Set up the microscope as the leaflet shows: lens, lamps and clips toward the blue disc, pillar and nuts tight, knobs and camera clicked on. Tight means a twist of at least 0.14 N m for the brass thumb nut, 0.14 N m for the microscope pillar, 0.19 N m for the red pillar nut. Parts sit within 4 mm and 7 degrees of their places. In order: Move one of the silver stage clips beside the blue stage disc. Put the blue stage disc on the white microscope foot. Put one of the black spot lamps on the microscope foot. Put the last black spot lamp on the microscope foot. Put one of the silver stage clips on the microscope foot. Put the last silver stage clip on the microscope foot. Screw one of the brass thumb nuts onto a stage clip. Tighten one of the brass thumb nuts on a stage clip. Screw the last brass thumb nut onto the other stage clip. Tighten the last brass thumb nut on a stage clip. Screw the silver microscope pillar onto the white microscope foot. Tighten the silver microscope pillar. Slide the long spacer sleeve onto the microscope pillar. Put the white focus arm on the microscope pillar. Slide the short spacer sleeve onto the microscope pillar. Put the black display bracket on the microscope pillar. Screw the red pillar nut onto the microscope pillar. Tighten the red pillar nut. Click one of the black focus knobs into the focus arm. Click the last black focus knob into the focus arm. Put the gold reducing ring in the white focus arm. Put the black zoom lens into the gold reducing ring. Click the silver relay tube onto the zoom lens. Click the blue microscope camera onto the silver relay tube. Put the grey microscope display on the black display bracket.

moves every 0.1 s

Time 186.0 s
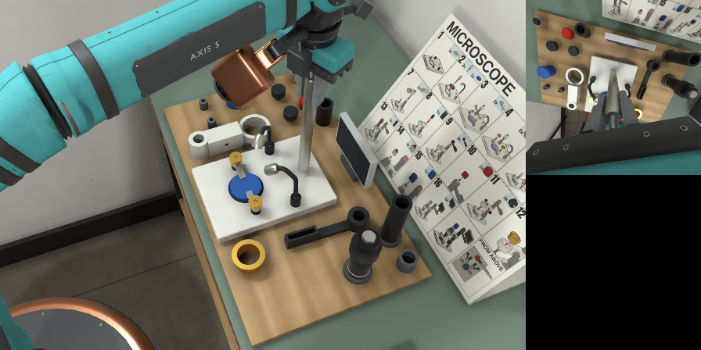C554 R520655402500600500573500432022

hold
hold
R499499499500497500510
R499499499500491500508
R499499499500473500500
R499499498500453500500
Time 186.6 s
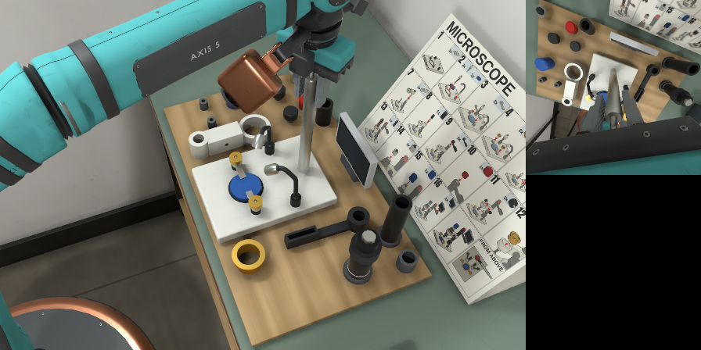C554 R520655403500600500584500446030

R499498498500440500500
R499498499500435500500
R499498499500434500500
R499499499500433499500
R499499499500433499500
